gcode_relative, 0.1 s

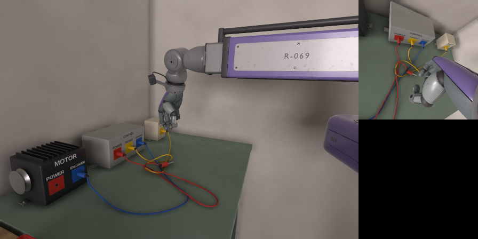R 551 -215 157, -23 26 -94, 54 -77 -34, 10, tips 17 27 104, 18 68 106, 7 36 86, -9 32 78, -18 32 70. Base. Camera 423 432 348, 14 -96 -22, -99 -15 3

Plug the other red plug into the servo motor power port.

G91 G1 X3.1 Y-0.4 Z-3.3 A-1.2 B1.0 C8.1 S10.6
